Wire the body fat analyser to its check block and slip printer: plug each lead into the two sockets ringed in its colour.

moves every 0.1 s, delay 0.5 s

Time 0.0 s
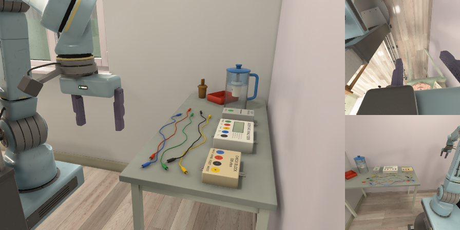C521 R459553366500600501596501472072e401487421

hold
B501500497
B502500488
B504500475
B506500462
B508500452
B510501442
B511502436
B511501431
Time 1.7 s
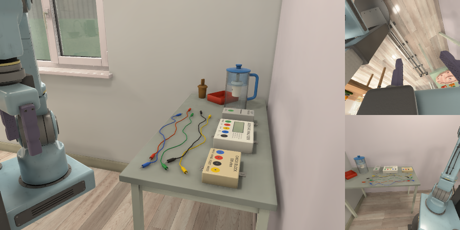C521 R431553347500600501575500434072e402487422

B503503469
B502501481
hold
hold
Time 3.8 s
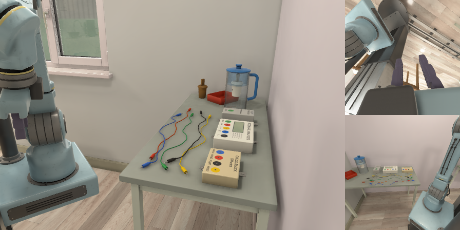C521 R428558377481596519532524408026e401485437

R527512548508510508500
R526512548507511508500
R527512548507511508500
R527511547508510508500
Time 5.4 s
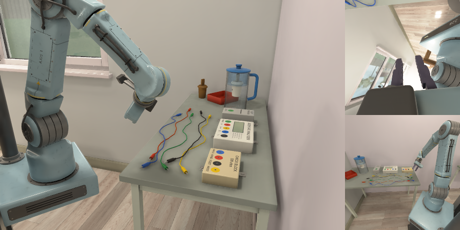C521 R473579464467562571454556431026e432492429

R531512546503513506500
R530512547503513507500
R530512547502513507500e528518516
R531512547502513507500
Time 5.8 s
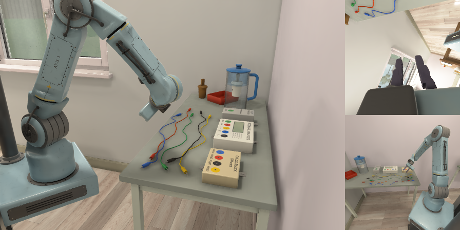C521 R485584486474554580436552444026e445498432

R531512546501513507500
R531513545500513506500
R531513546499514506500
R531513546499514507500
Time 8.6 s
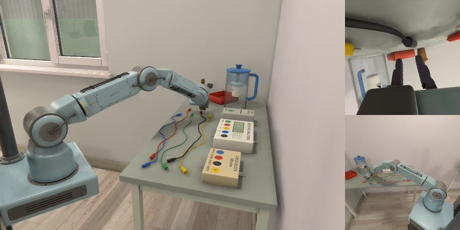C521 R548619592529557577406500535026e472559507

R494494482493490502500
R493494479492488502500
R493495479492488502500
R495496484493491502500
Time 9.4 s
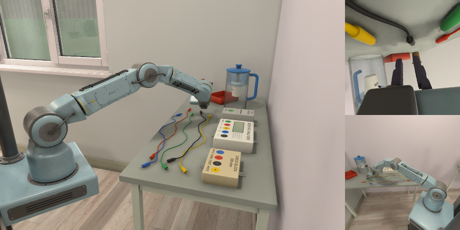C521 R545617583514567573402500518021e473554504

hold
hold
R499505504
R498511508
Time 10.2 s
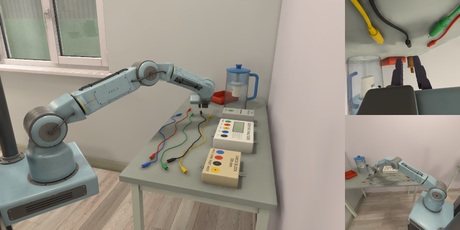C521 R544616580508571570401500511021e473554504

R499511503
R500510502500500500480
hold
hold
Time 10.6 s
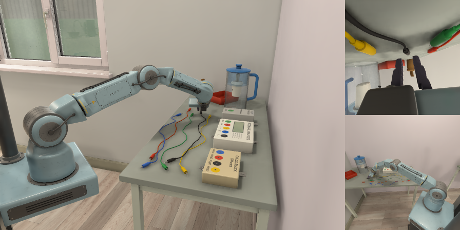C521 R542624585508571570401500511021e473561507

hold
hold
hold
hold
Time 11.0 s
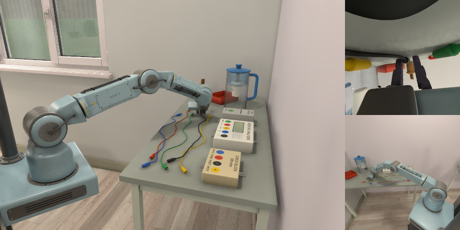C521 R541626585507570571401500510019e474563507

hold
R503505501498499499500
R503499501496498497500
R502486499493496495500
R500472496490494494500
R499466489488493493500
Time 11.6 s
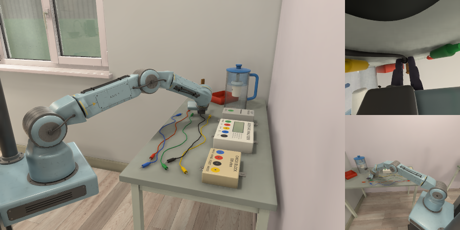C521 R541626586507570571401499510011e474563507

R499471482486492493500
R498478474486491493500
R498485469486490492500
R498488464486490492500
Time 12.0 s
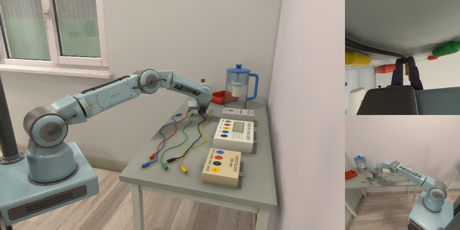C521 R542622585507575566400505505011e472561509

R498490464486491492500
R498490464485491492500
R497489463485491492500
R498489463486491493500
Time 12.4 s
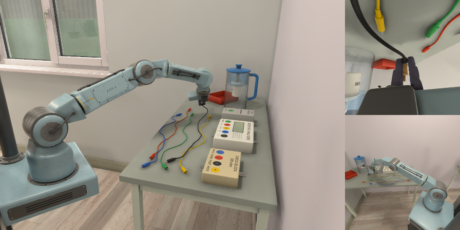C521 R541611576509586550402516490011e468550508

R499489464486491493500
R498490464485491492500
R498490464485491492500
R500491463486491492500
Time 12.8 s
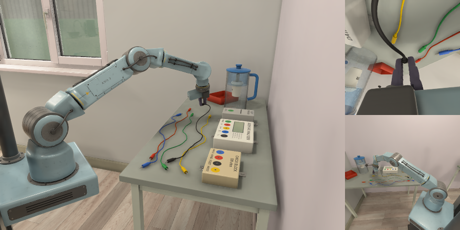C521 R540605561514593533407524471011e462538506

R502494463486491492500
R505497463486491492500
R507499464486491492500
R508500463485491492500
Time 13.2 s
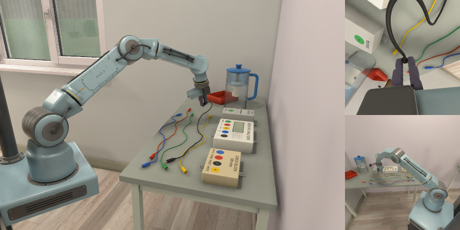C521 R540601545522596515416527453011e455529504

R508500464486492492500
R509501464486491492500
R509501464486491492500
R509503467486492492500
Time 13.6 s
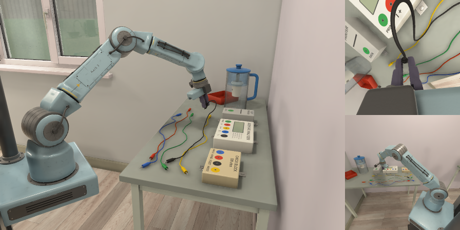C521 R541598528533594499427525436011e451523503

R510506471487492492500
R513513478488492493500
R514518483488493494500
R513520489490494494500
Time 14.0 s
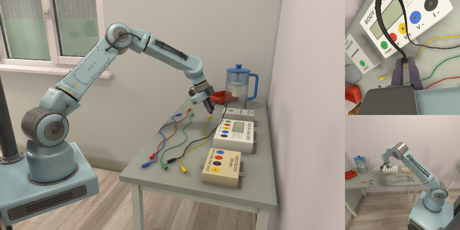C521 R545599512545588485440518422011e448521503

R512519494492494495500
R509514496495496497500
R505510498497498498500
R504510498
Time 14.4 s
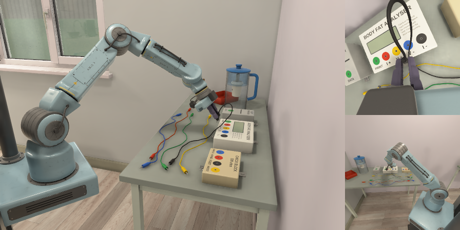C521 R550603500557578476452508413011e449525507

hold
hold
hold
hold
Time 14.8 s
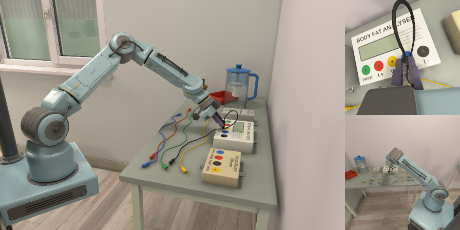C521 R554608498564571472459501409011e451531511

hold
hold
R502507498500501500500
R501504496
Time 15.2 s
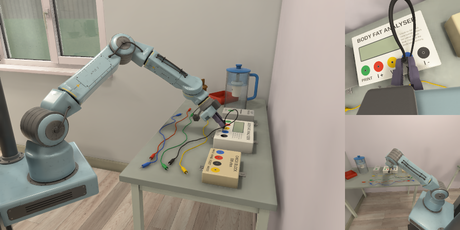C521 R555608498565570472459501409011e451532511

R499500490499500498500
R496496484497500497500
R493494482497501496500
R492494483498501495500
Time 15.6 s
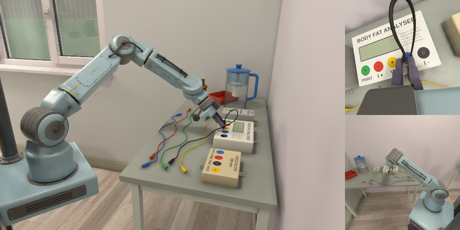C521 R555608498565570472459501409011e450532512

R494497485498500497500
R496499491498500498500
R499500495
R499501499
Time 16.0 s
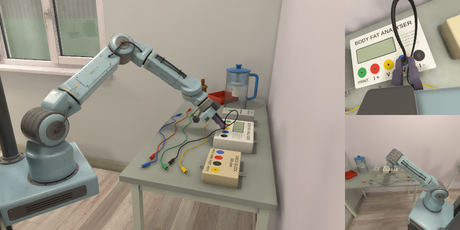C521 R554607493568567470460500409011e448531513

hold
hold
hold
hold
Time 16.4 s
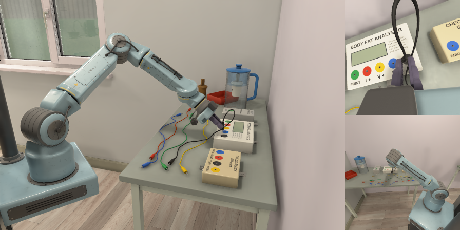C521 R551606487571563468459499409011e446532515

hold
R503501499
R506502497
R506503497
R504502498
R502503500
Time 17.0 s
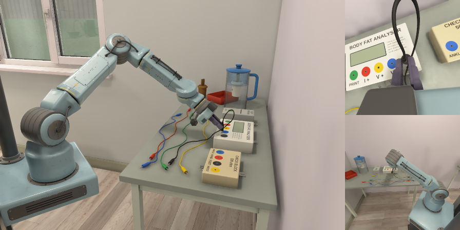C521 R551606487571563468459499409011e446532515

R501504500
R500506500
R500506500
hold
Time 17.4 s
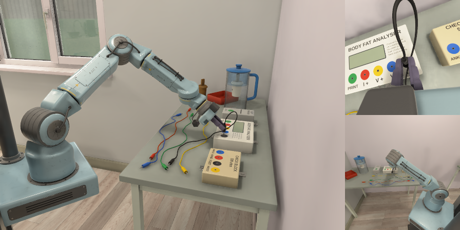C521 R553607486571563468459499409011e448532514

R500502500
hold
hold
R500507500
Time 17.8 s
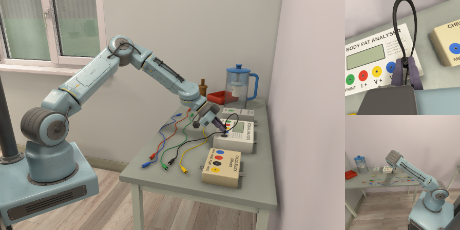C521 R554609486571563468459499409011e449534515

R500513500
R500516500
R500518500
R500519500
R500516500
hold
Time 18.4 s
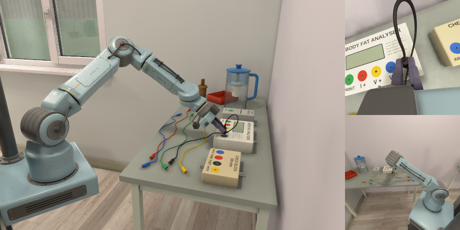C521 R554610486571563468459499409011e449535516

R500515500
R500509500
R500503500
R500500500
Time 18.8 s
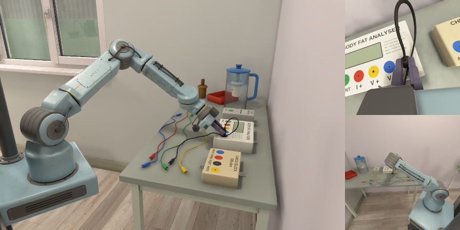C521 R554611486572561467459500409011e449537517

R500499500
R500498500
hold
hold
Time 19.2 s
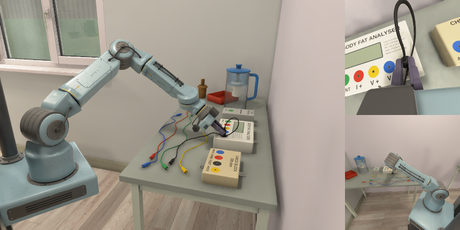C521 R554611486572561467459499409011e449537517

R500499500500500500510
R500500501
hold
R500501501
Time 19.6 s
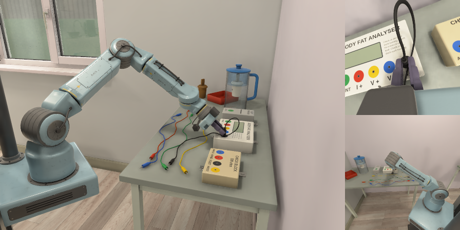C521 R554611486571563468459499409011e449536516

hold
hold
hold
R495496503501500500500
